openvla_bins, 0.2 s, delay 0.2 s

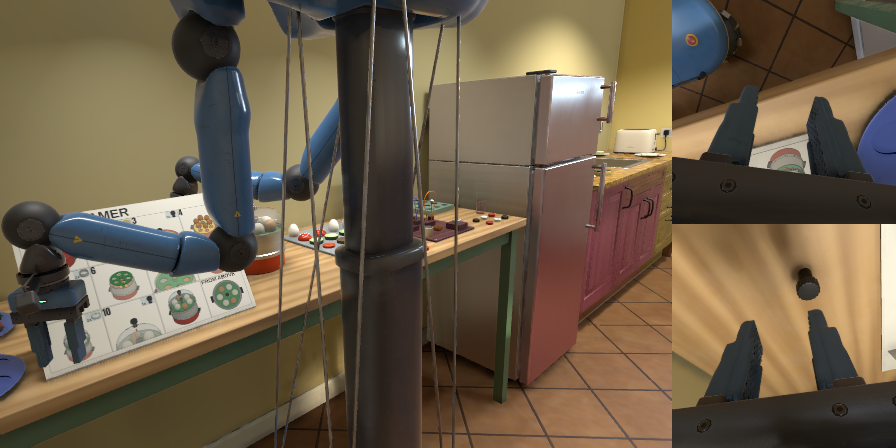R -462 64 1177, -26 96 8, 46 20 -86, 39. L -457 218 698, 4 97 25, -99 8 -15, 41. Base. Camera 446, -5 -97 -25

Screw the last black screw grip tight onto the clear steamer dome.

128 141 127 126 101 122 107 128 128 128 128 128 128 112 128 128 128
